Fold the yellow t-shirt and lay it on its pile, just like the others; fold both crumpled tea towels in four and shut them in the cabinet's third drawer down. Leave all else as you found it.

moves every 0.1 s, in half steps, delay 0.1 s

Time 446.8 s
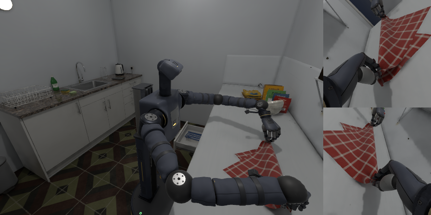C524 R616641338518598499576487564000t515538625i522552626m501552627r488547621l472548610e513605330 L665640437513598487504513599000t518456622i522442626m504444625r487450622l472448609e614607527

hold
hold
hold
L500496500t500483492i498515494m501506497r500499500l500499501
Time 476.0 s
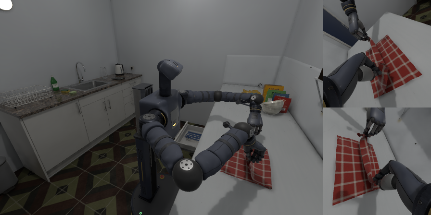C524 R604633389502600499592499540000t509547622i520550626m505553628r488547621l472548610e518595331 L634634441502600499546500589000t511450622i519454624m503445629r487453622l472451610e614601531

R461542520505500509500 L464542521505500509500
R463540519503500508500 L464542521505500509500
R470534517504500506500 L468534517503500508500
R476522513503500503500 L475524513
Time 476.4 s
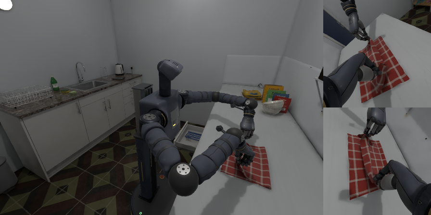C524 R597641393497600502592502540000t509547622i520550625m505553628r488547621l472548610e516597330 L627641445497600502546500589000t511450622i519454624m503445629r487453622l472451610e612604535

R477520512501500503500 L477518512501500503500
R477520512500500504500 L477518512503500503500
R477518512502500505500 L477518512
R477518512 L477520512501500503500
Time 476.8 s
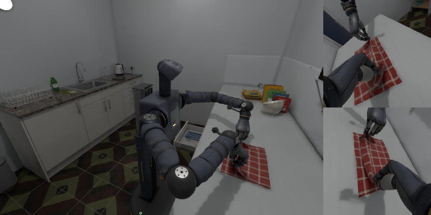C524 R592646396494600503592505540000t509546622i520550625m505553628r488547621l472548610e514600330 L621646448495600503546500589000t511450622i519454624m503445629r487453622l472451610e610606539

R477520512501500503500 L477520512503500503500
R478518510501500503500 L480518511503500503500
R486510507 L489512506
L497504503
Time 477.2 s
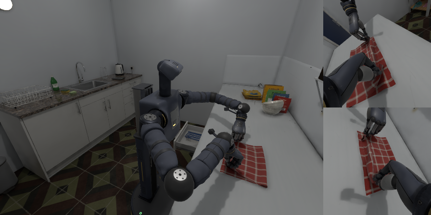C524 R587650398492600504592506540000t509546622i520550625m505553628r488547621l472548610e512601329 L617650450493600504546500589000t511450622i519454624m503445629r487453622l472451610e609607542

hold
hold
R500500500
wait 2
R496498498t509517492i500487494m500489494r499502500l500502500 L499498506t506484493i500510495m501512493r500498500l500498500
R495496496t507502498i501499499m499503499r499509501l498509501 L499496513t505500499i501497500m500501497r499489501l499493501
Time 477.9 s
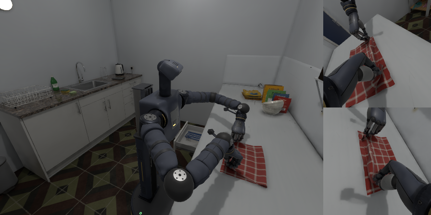C524 R587650398492600504592506540000t509546622i520550625m505553628r488547621l472548610e512601329 L617650450493600504546500589000t511450622i519454624m503445629r487453622l472451610e609607542

Rt507483502i501515501m499514498r499519501l498520501 L498496510t505519502i502481502m501488497r500480501l499482501
Rt506475503i500521501m500519498r499522501l500522500 Lt505525502i501476501m501484497r500479501l500480500
Rt508473503i500522500r501514500l501515499 Lt505529503m502484497r501487499
R500500500t502486500i500512499r501509499 Lt502519501i500487500m501491499r501491499l501493499
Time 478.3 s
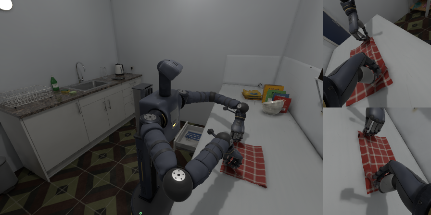C524 R587649398492600504592506540022t514529624i521565626m504567626r486567623l471569610e511601329 L617649452493600504546500589018t515467624i521436625m504433626r487433623l471433610e608607543

Rt500496499i500504499l501504499 Lt500508500m500497500l501494499
Rt499501500
Lm500501500
Lm500501500
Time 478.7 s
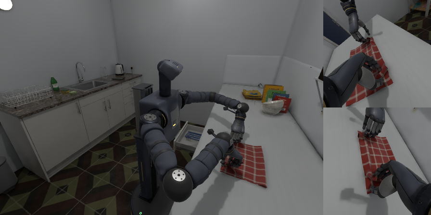C524 R587649398492600504592506540036t515521624i521573625m504572626r487572622l472574609e511601329 L617649452493600504546500589036t516479624i521428625m504427625r488427622l473426609e608607543

hold
hold
R498492499500496500500 L500492504
R495480496501492498500 L503480512498500499500
R493472492501490498500 L503472517
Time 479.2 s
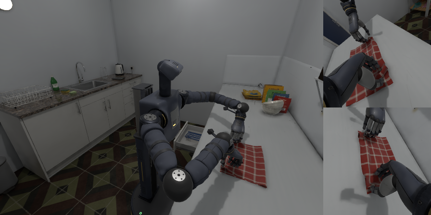C524 R586648397492600504591506542036t515521625i521573625m504572626r487573622l472575609e511601329 L617648452493600504546500589036t515479624i521428625m504428625r488427622l473425609e608606544

R493470492499488497500 L503472519499500497500
R506466492500482496500 L503468512499500497500
R524462491500472496500 L504462502499500497500
R537458490499466497500 L504458495498500495500
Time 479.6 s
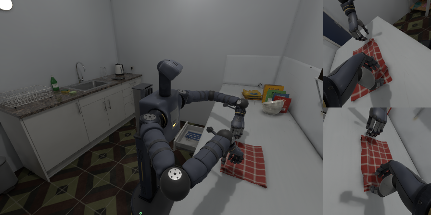C524 R587641396495600503585503552036t515521625i521573625m504572626r487573622l472575609e510598328 L618641455494600503546500589036t515479624i521428625m504428625r488427622l473425609e607604546

R542456490500464496500 L505458494
R539456491500464496500e535486514 L504456495497498497500
R537458490498464495500e537484515 L502456496497498497500
R539458491498464495500 L502456496498498495500e503478497
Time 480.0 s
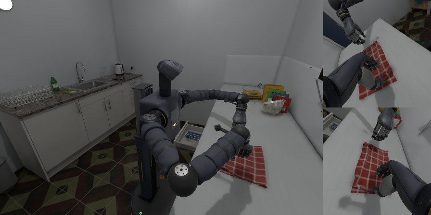C524 R594633394496600502571501571036t515521625i521573625m504572626r487573622l472575609e516596330 L619633454497600501545500589036t515479624i521428625m504428625r488427622l473425609e608602546

R539458491500464496500 L502458495
R530466492500474496500 L502468495499500497500
L501486498
hold
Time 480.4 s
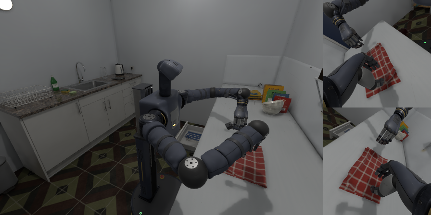C524 R603624392500600501551500586036t515521625i521573625m504572626r487573622l472575609e524594335 L619624453500600500545500589036t515479624i521428625m504428625r488427622l473425609e609598544

R497500501500500500500
hold
R519502506 L492506483
R547506517500498500500 L477510459
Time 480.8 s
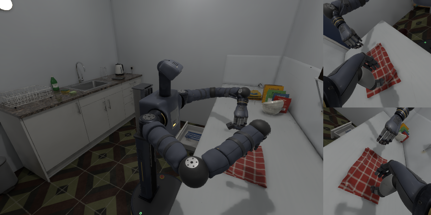C524 R603624392500600501551500586036t515521625i521573625m504572626r487573622l472575609e526594335 L619624453500600500545500590036t515479624i521428625m504428625r488427622l473425609e609598544

R565512525 L466516445
R570518529500498500500 L464520440497502501500
R567522530501498498500 L465524442
R564526529501498498500 L464528444
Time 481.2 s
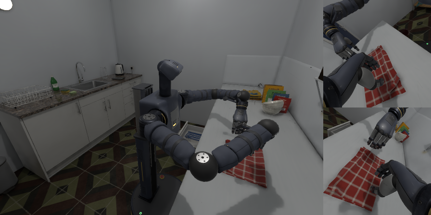C524 R617627397499600501549500587036t515521625i521573625m504572626r487573622l472575609e538595345 L612628441500600499545501589036t515479624i521428625m504428625r488427622l473425609e612600535

R558536526501498498500 L467536448
R554544526501498498500 L469542451e509512465
R547552523501498498500 L475550458497500501500e506516468
R538558522501498498500 L479556464e503522473
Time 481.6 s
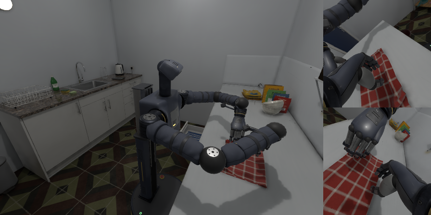C524 R629635403500600502548499588036t515521625i521573625m504572626r487573622l472575609e548599354 L605636430500600499545501589036t515479624i521428625m504428625r488427622l473425609e615603527

R529566519501498498500 L484562473
R518570514501498498500 L489566482498502499500
R509552509 L493552490
R503524503
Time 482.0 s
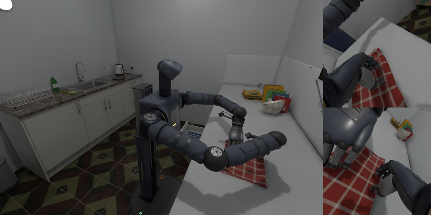C524 R635650407500600502546498589036t515521625i521573625m504572626r487573622l472575609e551606360 L602650425499600498546502589036t515479624i521428625m504428625r488427622l473425609e614610524

L498502499
hold
hold
hold
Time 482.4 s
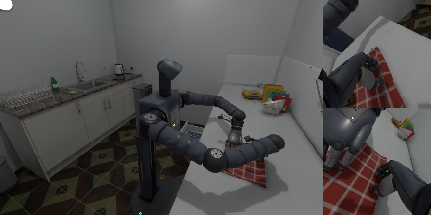C524 R635651407501600502546498589036t515521625i521573625m504572626r487573622l472575609e551607360 L602651424499600498546502589036t515479624i521428625m504428625r488427622l473425609e614610524

R500506500 L500508500
R500512500e500500500 L500514500
R500516500e500500500 L500518500
R500516500 L500516500
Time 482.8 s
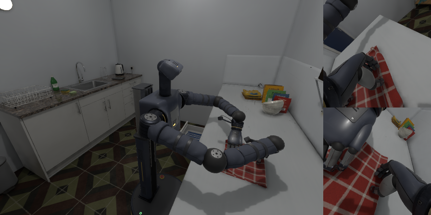C524 R635653407501600502546498589036t515521625i521573625m504572626r487573622l472575609e551607360 L602653424500600498546502589036t515479624i521428625m504428625r488427622l473425609e614611524

R500518500 L499516502
R500516500 L500516500
R500510500 L500510500
hold
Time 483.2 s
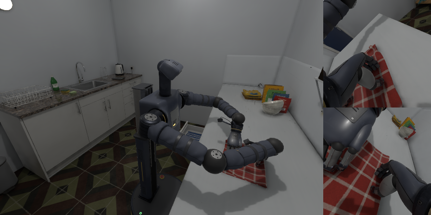C524 R635656407501600502547497588036t515521625i521573625m504572626r487573621l472575609e551608360 L602656424499600498546502589036t516479624i521428625m504428625r488427622l473425609e614612524

Lt499500500
R500504500 L500504500
Rt500505500i500497500m500495500r500496500l500495500 Lt500496500i500503500m500504500r500505500l500504500
Ri500496500m500494500r500495500 L500504500499500502500i500504500m500505500r500506500l500505500
Rt500506500i500496500m500494500r500495500l500495500 Lm500505500r500506500l500505500
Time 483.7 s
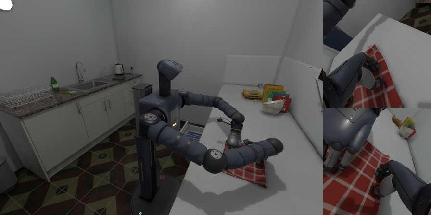C524 R635656407501600502547498588030t515524625i521570625m504568626r487570622l472571609e551608360 L602656424499600498546502589032t515477624i521430625m504431625r488431622l473428609e614612524

Rt500505500i500496501m500494500r500495500l500495500 Lt500496500i500504500m500505500r500506500l500505500
Rt500505500i500496501m500494500r500495500l500495500 Lt500496500i500504500m500505500r500506500l500505500
Rt500505500i500495500m500494500r500495500l501495500 Lt500496500i500504500m500505500r500506500l500505500
Rt501506499i500492499m500494499r500495500l501495500 Lt500496500i500504500m500505500r500506500l500505500
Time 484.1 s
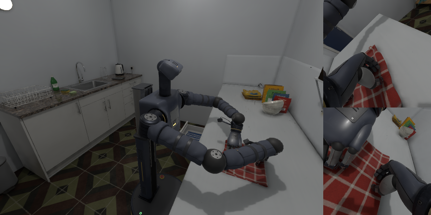C524 R635656407501600502547498588022t514527625i521566626m504562626r487564622l472566609e551608360 L602656424499600498546502589025t515475624i521434625m504436625r488437622l472434609e614612524

Rt501506499i500493499m500494499r500495500l500495500 Lt500495500i500504500m500505500r500506500l500505500
Rt500506500i500494500m500494500r500495500l500495500 Li500504500m500505500r500506500l500505500
Rt500504500i500495500m500495500r500495500l500495500 Lt501495500i500505500m500505500r500506499l500505500
Rt500504500i500495500m500495500r500495500l500495500 Lt501495500i500505500m500505500r500506499l500505500
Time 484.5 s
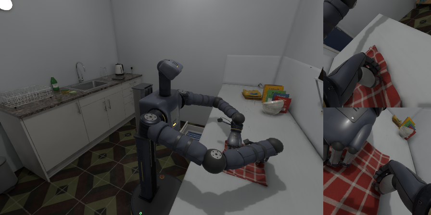C524 R635656407501600502547498588008t515533625i521557626m504554626r487558622l472559609e551608360 L602656424499600498546503589015t514471624i521439625m504442626r488445622l472440609e614612524

Rt500506500i500494500m500494500r500495500l500495500 Lt501494500i500505500m500506500r500506500l500505500
Ri500495500m500495500r500495500l500495500 Lt500494500i500505500m500506500l500505500
Rt500506500i500494500m500495500r500494500l500495500 Lt500498500i500506500m500507499r500504500l500505500
Rt500505499i500493498r500494500l500495500 Li500507499m500502498l500505500
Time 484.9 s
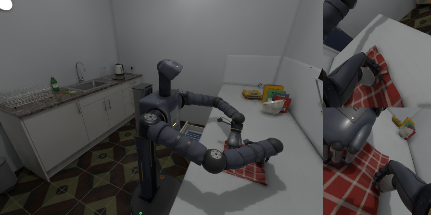C524 R635656407501600502547497588001t515535626i521553626m504550626r487552622l472553609e551608360 L602656424499600497546503589010t514470625i521443626m504446627r488451622l472447609e614612524

Rt501511497m501496498 Li500508499l500504500
Rt502524491i499488495m501492496 Li500508499m500501499r500501500
Rt504535484i498485493m501490494 Li500508498
Rt504537483i498485493m501488494 Lt501483496i499508497m501504499
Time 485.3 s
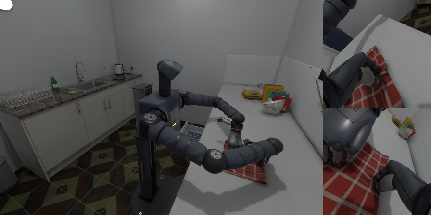C524 R635656407501600502546497589000t515538625i521545624m504549626r487548622l472550609e551608360 L602656424499600497546503589009t515470625i522447626m504445626r488452622l472450609e614612524

Lt503471490i498514494m501508496
Lt504463484i497517492m501510495
hold
Rt505532484i497486493m502489494 Lm501511495
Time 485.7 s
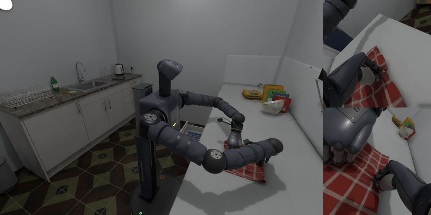C524 R635656407501600502546497589000t514541624i522546624m503549626r487547622l472549609e551608360 L602656424499600497546503589002t517464624i523450625m504445626r488452622l472451609e614612524

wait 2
Lm500510496
R500506500
Lm500510495
Lt502468485i496518492
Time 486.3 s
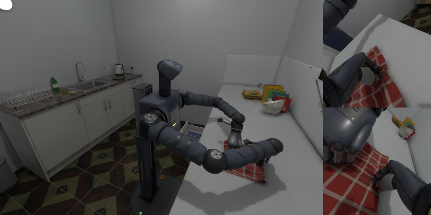C524 R635656407501600502547497588000t515541624i522547624m505549627r487547622l472549609e551608360 L602656424499600497546503589000t517464624i523450626m503448626r488453622l472451609e614612524

hold
hold
Lt503467485i497518491m502510495
hold
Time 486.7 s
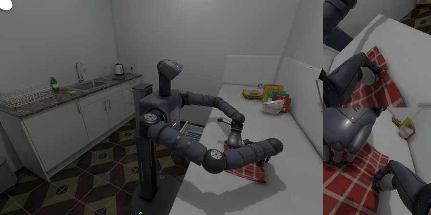C524 R635656407501600502547497588000t515541624i522547624m505549627r487547622l472549609e551608360 L602656424499600497546503589000t516464624i522450626m503448625r488453622l472451609e614612524

hold
Li497519491
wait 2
R500496500
R500484500
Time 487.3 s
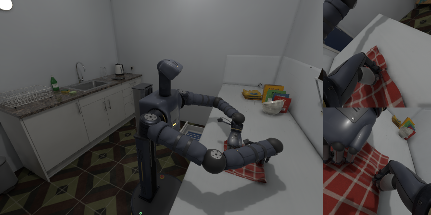C524 R635655407501600502546497589000t515541624i522547624m505549627r487547622l472549609e551608360 L602656424499600497546503589000t516463624i522449626m504448626r488453622l472451609e614612524

R500476500499500502500
R500476500
R500484500
hold
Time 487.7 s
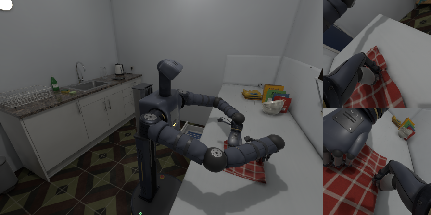C524 R635651407500600502546498589000t515541624i522547625m505549627r487547622l472549609e551606360 L602656424499600497546503589000t516463624i522449626m504448626r488453622l472451609e614612524

hold
hold
R506500507498500499500t503528487i498489495m499492495r500502500l500502500
R509500515497500501500t501508496i499503500m498506499r500508500l498510501
Rt500484501i499521502m499517500r498527502l499522501
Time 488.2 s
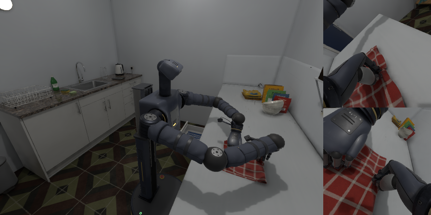C524 R636651409500600501546499589000t515543624i525547625m503551626r487550622l472552609e552606362 L602656424499600497546503589000t516463624i522449626m504448626r488453622l472451609e614612524

R502500505t500474501i497527501m501527501r499526500l500523500
Rm501520499r500520499
Rt500487499i499513499r501507498l501509499
Rt500497499i499505499l501505499
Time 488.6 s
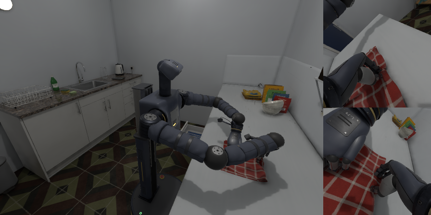C524 R636651409500600501546499589041t515518625i521574626m504575625r487576622l472575610e553605362 L602656424499600497546503589000t516463624i522449626m504448626r488453622l472451609e614612524

hold
hold
hold
R500508500t500504500i500497500m500496500r500496500l500496500
R501514503i500496500
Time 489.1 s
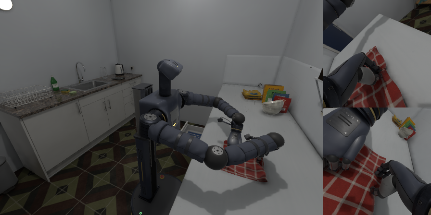C524 R636651409500600501546499589041t515519624i521575625m504575625r487575621l472577609e553606362 L602656424499600497546503589000t516463624i522449626m504448626r488453622l472451609e614612524

R503518503t500500501i500499500m500499500
R503516503t501511499i500495500m500499500r500496500l500496500
R502516505501500498500t502523494i500490498m500495499
R502516505t503531490i500485497m500492498r500497500l500496500
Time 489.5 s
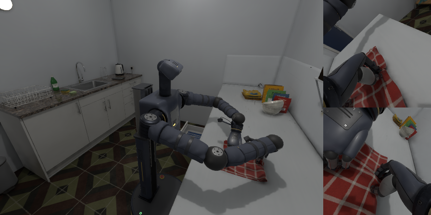C524 R636655410500600501546499589025t516530623i521569625m504572625r487570621l472572609e553608363 L602656424499600497546503589000t516463624i522449626m504448626r488453622l472451609e614612524

Rt501519494m500492499r500496500l500496500
Rt499502500i500497500m500496500r500495500l500495500
Rt499493504i500500501r500494500l500495500
R501502498t499491504i500501501r500495500l500495500
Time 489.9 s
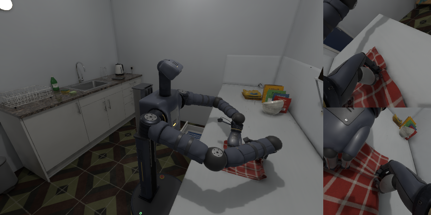C524 R636656411501600501546499589004t517544619i521561623m504564624r487565621l472567609e553609363 L602656424499600497546503589000t516463624i522449626m504448626r488453622l472451609e614612524

Rt499492503i500502501r500496500
Rt499494502m500500501l500497500
Rt499498501m500499501
Rt501508498i500495499m500497500
Rt502520492i500489497m500494498r500499500
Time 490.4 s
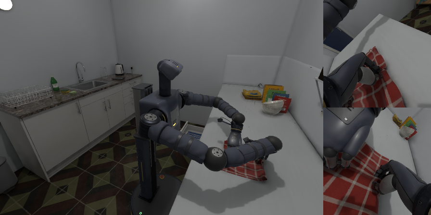C524 R636656411501600501546499589012t515536623i521562624m504564625r487561621l472562609e553609363 L602656424499600497546503589000t516463624i522449626m504448626r488453622l472451609e614612524

Rt503523490i500487496m500493498r500498500l501499500
Rm500494498r500497500l501498500
R499500497t502517492i499489496m500494498l500497500
Rt502517492i499488496r500498500
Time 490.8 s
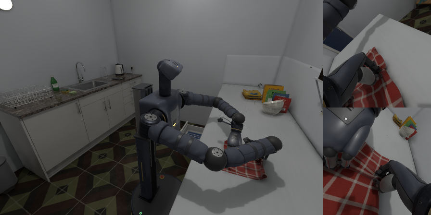C524 R636656411501600501546499589000t517545620i522559624m504560624r487559621l473561609e553609363 L602656424499600497546503589000t516463624i522449626m504448626r488453622l472451609e614612524

R499502497t502518492m500494498r500498500l500498500
Rt502518491i499487495m500494498
R499502497i499486495m500493498r500498500l500498500
Rt502518491
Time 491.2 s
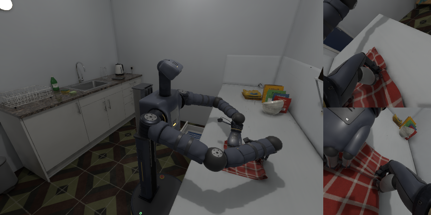C524 R636656410501600501546499589000t516545621i521559624m504559624r487556621l472558609e552609363 L602656424499600497546503589000t516463624i522449626m504448626r488453622l472451609e614612524

R499502497
Rt502519491i499485495m501493498r500499500
Rm501493497l500499500
Rt502520490r500499500
Rt502521490i499484494m501492497r500498500l500498500
hold
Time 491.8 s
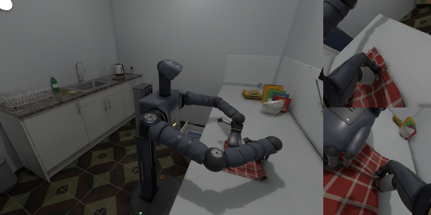C524 R636656410501600501546499589000t517545621i521559625m504558625r487554621l472556609e552609363 L602656424499600497546503589000t516463624i522449626m504448626r488453622l472451609e614612524

hold
hold
Rt502521489m500491496
Ri498483494
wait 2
Rt502522489i500483493r500499500
R501498498l500499500 L500500500
R499488497 L500488500503500499500
R499480497500498500500 L500476500
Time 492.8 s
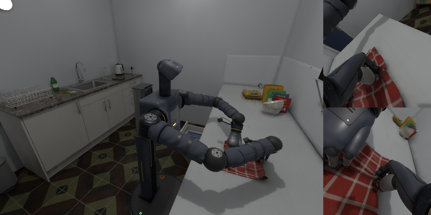C524 R636655410500600501546499589000t517545622i521559625m504557625r487552621l472555609e552608362 L602656424499600498546502589000t516463624i522449626m504448626r488453622l472451609e614612524

R500474500i499482493 L498470499
R500472500m501493497e506480501 L497470501500498500500
R500472500499500502500i498482493e503476499 L499470502
R500472500t501522489 L502470501503498499500
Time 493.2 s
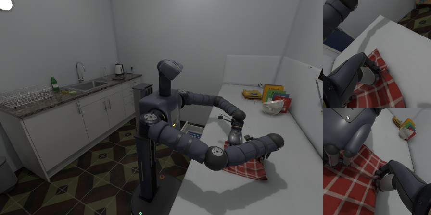C524 R636650409500600501546499589000t518546622i523559626m504555624r487552621l472554609e553604362 L602649424500600499545502589000t516463624i522449626m504448626r488453622l472451609e614609524

R500474500 L501472498
R500474500500498500500r500499500 L499472497
R498476499m500494497l501499500 L498472499
R498466499 L497464501e503474497
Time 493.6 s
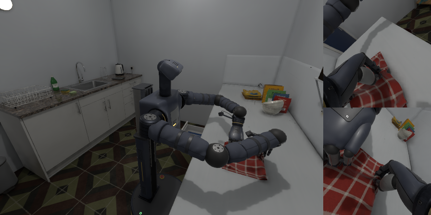C524 R636645409500600501545500589000t517546622i521559626m504555624r487552621l472554609e553602362 L602643424500600500545500589000t516463624i522449626m504448626r488453622l472451609e615606523

R496450498 L497450501503498499500
R494440499498498499500 L496440500
R492436499 L492436499
R495436498 L494436499
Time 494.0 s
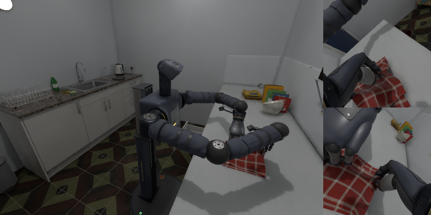C524 R635634409500600500544500590000t517546622i521559626m504555624r487551621l473553609e553596362 L601632424501600501544499590000t516463624i522449626m504448626r488453622l472451609e616599521

R495438498 L496438500
R494438499 L496438498499498502500
R494438499500498500500e502464505 L495436498
R495438498e501460507 L494436499e504464491
